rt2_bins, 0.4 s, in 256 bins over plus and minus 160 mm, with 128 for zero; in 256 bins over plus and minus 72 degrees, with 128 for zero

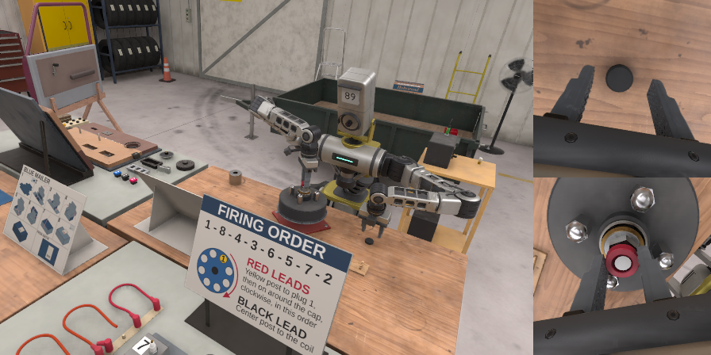R 302 -86 195, 0 0 -100, -72 -69 0, 31. L 264 210 58, -26 0 -97, 2 100 0, 56. Base. Camera 1434 422 865, -75 -46 -47, -55 83 6

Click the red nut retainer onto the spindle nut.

0 128 128 123 128 128 128 255 128 128 128 128 128 128 125 128 128 128
